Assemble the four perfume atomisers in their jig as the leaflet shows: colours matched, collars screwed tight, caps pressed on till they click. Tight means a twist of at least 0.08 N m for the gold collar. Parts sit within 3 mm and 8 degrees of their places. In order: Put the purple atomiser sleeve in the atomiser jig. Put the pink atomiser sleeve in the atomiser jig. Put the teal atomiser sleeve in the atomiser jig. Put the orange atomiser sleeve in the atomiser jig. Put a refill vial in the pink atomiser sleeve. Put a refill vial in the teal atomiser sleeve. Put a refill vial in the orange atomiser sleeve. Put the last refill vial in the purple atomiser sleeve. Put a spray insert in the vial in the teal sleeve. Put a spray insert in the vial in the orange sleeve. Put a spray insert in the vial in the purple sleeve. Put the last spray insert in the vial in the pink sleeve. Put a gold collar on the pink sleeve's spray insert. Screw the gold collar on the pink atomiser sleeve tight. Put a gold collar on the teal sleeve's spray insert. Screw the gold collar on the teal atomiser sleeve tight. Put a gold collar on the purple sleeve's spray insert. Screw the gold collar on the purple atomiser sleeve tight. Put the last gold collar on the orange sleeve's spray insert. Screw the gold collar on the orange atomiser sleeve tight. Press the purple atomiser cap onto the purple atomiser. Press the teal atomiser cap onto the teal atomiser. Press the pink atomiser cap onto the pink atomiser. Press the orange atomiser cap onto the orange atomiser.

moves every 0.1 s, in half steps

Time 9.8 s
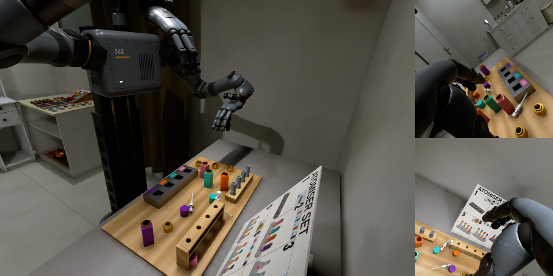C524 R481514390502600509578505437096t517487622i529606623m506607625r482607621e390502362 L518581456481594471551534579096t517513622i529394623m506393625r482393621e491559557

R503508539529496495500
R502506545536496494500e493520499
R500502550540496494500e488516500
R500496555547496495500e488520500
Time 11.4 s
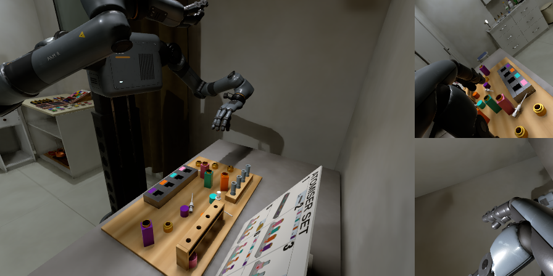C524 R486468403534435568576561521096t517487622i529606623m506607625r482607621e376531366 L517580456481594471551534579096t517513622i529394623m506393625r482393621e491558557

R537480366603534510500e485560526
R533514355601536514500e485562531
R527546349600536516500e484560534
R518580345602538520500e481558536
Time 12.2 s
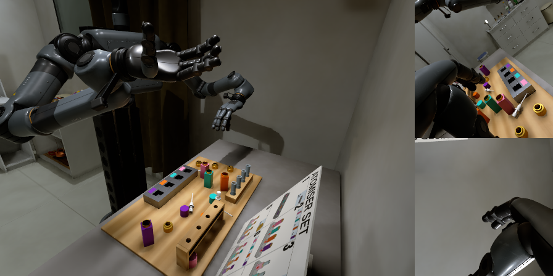C524 R490508336553457427585528545096t517487622i529606623m506607625r482607621e368555381 L518580456481594471551534579096t517513622i529394623m506393625r482393621e491558557

R454722432600536537500e476544547
R436734453599534544500e473534542
R423726467592530548500e474516528
R423690471579520546500e479498507
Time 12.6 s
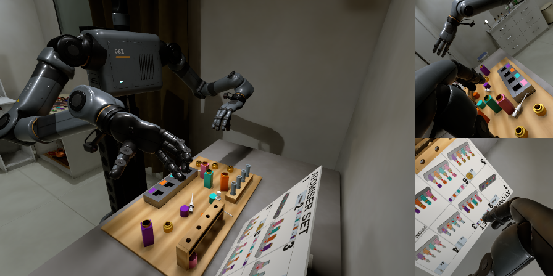C524 R475560326534531411587524542096t517487622i529606623m506607625r482607621e362562390 L518580456481594471551534579096t517513622i529394623m506393625r482393621e491558557

R432636471563510536500e484482488
R438600474555504529500e486474478
R442576481549500523500e487472475
R444558494547498520500
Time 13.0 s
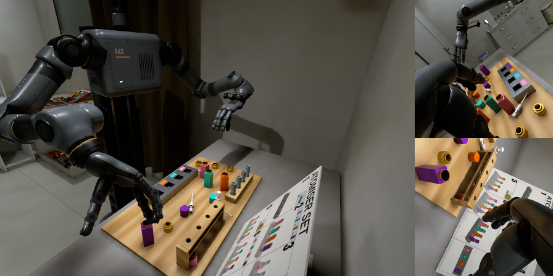C524 R460582322522569431583524550096t517487622i529606623m506607625r482607621e358557387 L518581456481594471551534579096t517513622i529394623m506393625r482393621e491558557

R444548506548498517500
R446540518548496513500
R451530527547494511500e488476486
R455520534548492508500e488474486
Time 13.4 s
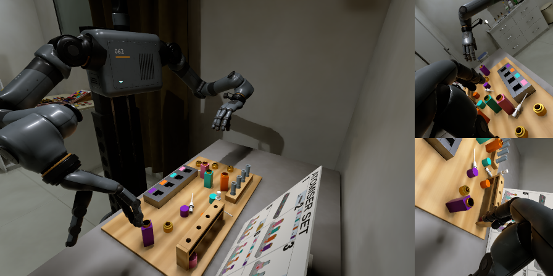C524 R449591328516591461579512560096t517487622i529606623m506607625r482607621e355552384 L518580456481594471551534579096t517513622i529394623m506393625r482393621e491558557

R458508536544490506500e490480490
R464500538540490503500e491484491
R467492536539490501500e491484491
R471486534536490499500e493484492
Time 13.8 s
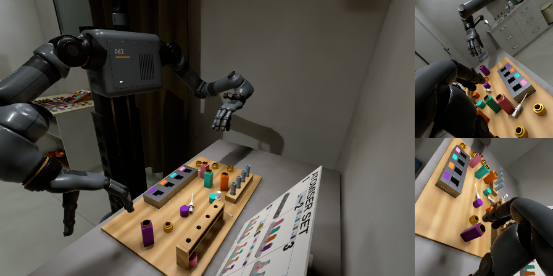C524 R441591337517598491574494567096t517487622i529606623m506607625r482607621e353548382 L517581456481594471551534579096t517513622i529394623m506393625r482393621e491558557

R475480529530490497500e494486494
R479478528528490496500e494488494
R479476525525490496500e494488494
R484476520522492495500e495490496
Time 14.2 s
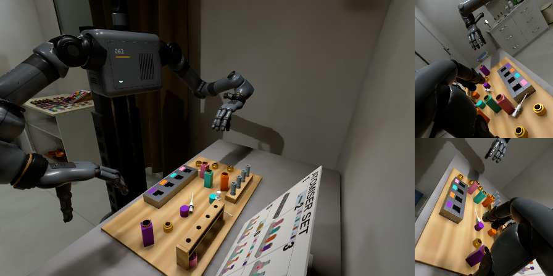C524 R436586344520597512569478569096t517487622i529606623m506607625r482607621e351545381 L517581456481594471551534579096t517513622i529394623m506393625r482393621e491558557

R486478517518492495500e498492496
R487482514514494497500e498492496
R490484510511494496500e498494496
R493488508510496497500e498496496
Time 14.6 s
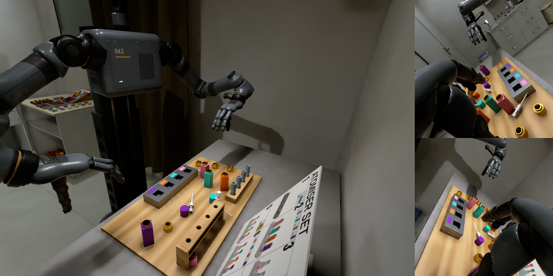C524 R433582347522595523565468569096t517487622i529606623m506607625r482607621e350544380 L517581456481594471551534579096t517513622i529394623m506393625r482393621e491558557

R496490505505498497500
hold
R501498502502500499500
R501500502
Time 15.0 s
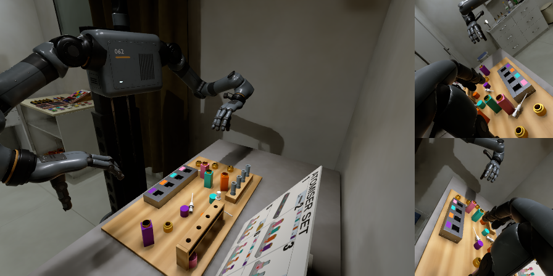C524 R433581347523594524564466569096t517487622i529606623m506607625r482607621e350544380 L517580456481594471551534579096t517513622i529394623m506393625r482393621e491559557

hold
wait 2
Rr500495501
Rr502473499
Rr505441478
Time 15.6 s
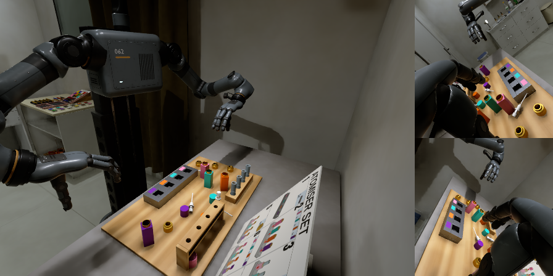C524 R433581347523594525564466569096t517487622i529606623m506607625r484588622e350544380 L518581456481594471551534579096t517513622i529394623m506393625r482393621e491559557

Rr504442453
Rr502466449
hold
Rr500499491
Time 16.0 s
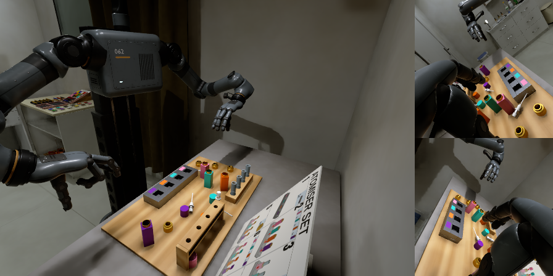C524 R433581347523594525564466569096t517487622i529606623m506607625r487540569e350544380 L517581456481594471551534579096t517513622i529394623m506393625r482393621e491559557

Rr500500497
R506502499499502503500t500504501i500496501m500496500
R525510500495508507500t500510502i499491501m500490500
R550524500490516515500t500511501i499489501m500488500
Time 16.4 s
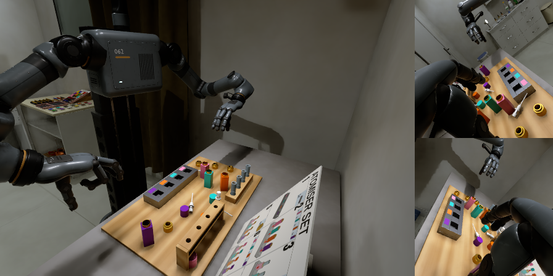C524 R436582347522595523567469567094t517491623i529601625m506603625r487540567e351544380 L517580456481594471551534579096t517513622i529394623m506393625r482393621e491559557

R575542500485526519500t500511501i499488500m500488500
R591554500481532524500t500512500i499488500m500488500
R598562499480534527500t500512500i499489500m500488500
R589556500481530524500t500511500i499488500m500488500
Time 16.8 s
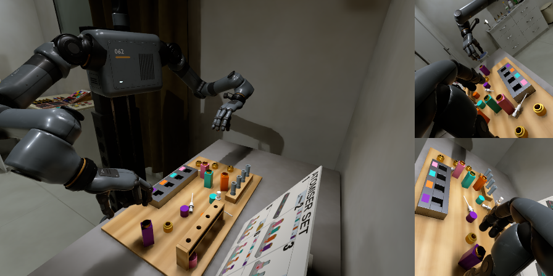C524 R456595346505600506585493552060t517508624i527584625m506585625r487540567e360546377 L518581456481594471551534579096t517513622i529394623m506393625r482393621e492558557

R568542499485524515500t500511500i499488500m500488500
R543526499489516508500t500510500i500495500m500494500
R518512499i500495500m500495500
Rt500502500m500497500
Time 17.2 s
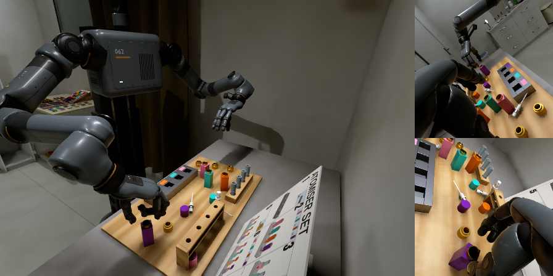C524 R463600346499600499590501544040t517519624i526575625m506576625r487540567e367548376 L518581456481594471551534579096t517513622i529394623m506393625r482393621e491558557

Rt500499500i500498500m500499500
R500500500500500500500t500506499i500496499m500496499r500500498
R500508500t500501500i500499500m500499500r500500499
R501526502t500501500r500500501
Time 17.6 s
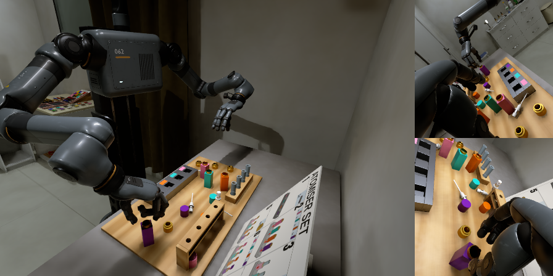C524 R463601346499600499590501544035t517521623i526572625m506573624r487540566e367548376 L518581456481594471551534579096t517513622i529394623m506393625r482393621e491558557

R499540503i500502500r500500501
R499546503i500501500
R501540502t500504500i500495500m500496500
R500522500t500505500i500495500m500495500
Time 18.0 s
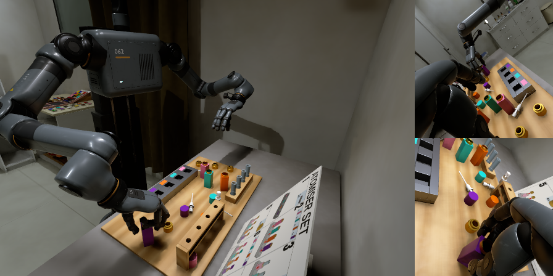C524 R463610346499600500590501544032t517522624i526571625m506571625r487540567e368551378 L518581456481594471551534579096t517513622i529394623m506393625r482393621e491559557

Rt500505500i500495500m500495500
Rt500504500i500495500m500495500
Rt500504500i500495500m500495500
Rt500499500i500497500m500495500
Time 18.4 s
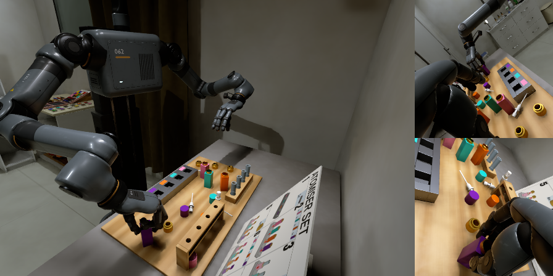C524 R463610346499600499590501544024t517525624i525566625m506566625r487540567e369551378 L517581456481594471551534579096t517513622i529394623m506393625r482393621e491559557

Rt500509498i500497499m500497499r500500499
Rt502520494i499492497m500493496r500500497
Rt503530489i499488495m500489494
Rt503528490i499487496r500500497
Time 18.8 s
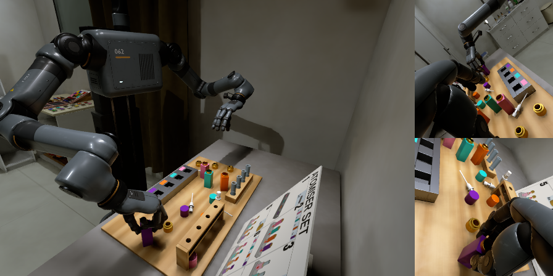C524 R463610346499600499590501544021t517528623i525566624m506566624r487540564e368551378 L518581456481594471551534579096t517513622i529394623m506393625r482393621e491559557

Ri499485496m500487495r500500497
Rr500500497
Rr500500497
hold
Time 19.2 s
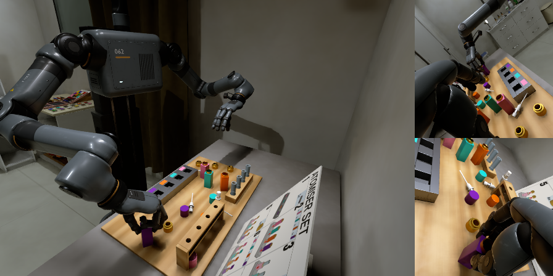C524 R463610346499600499590501544021t517528623i525565625m506566624r487540560e368551378 L518581456481594471551534579096t517513622i529394623m506393625r482393621e491559557

R499494503500498500500r500501497
R500482509500496500500
R497470524500490500500
R496468555500476500500r500501498
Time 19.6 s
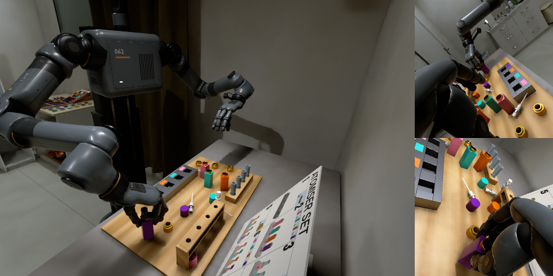C524 R463607349499600499588501547021t517528623i525565625m506566624r487541558e367550378 L518581456481594471551534579096t517513622i529394623m506393625r482393621e491559557

R495470583500464500500
R495470603502458499500
R492472611503454501500
R491478609503454501500
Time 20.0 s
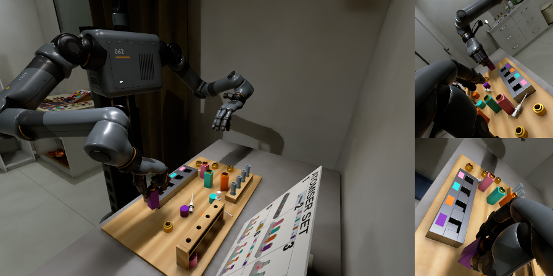C524 R462599372499600499567501574021t517528623i525565625m506566624r487542556e364550378 L517581456481594471551534579096t517513622i529394623m506393625r482393621e491559557

R493486597502458499500
R494498574502468499500
R497506545502482499500
R499504519503492501500 L500500500
